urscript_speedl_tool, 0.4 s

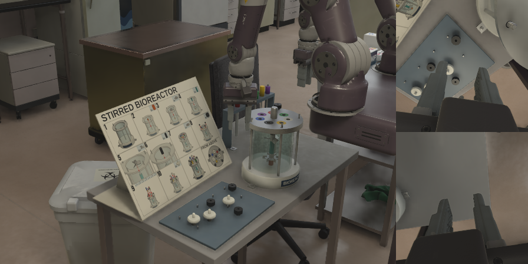R 383 549 1718, 0 100 0, 65 0 76, 30. L 122 563 1352, 0 100 1, 100 0 -8, 38. Base. Camera 782, 0 40 92, 100 0 0

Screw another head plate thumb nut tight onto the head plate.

speedl(in_tool([0.001, 0.000, 0.000, 0.00, 0.00, 0.00]), a=5) # right
rq_move(173) # right
speedl(in_tool([-0.034, -0.027, 0.219, 0.00, 0.00, -1.22]), a=5) # left
rq_move(153) # left
set_base([0.000, 0.000, 0.000])
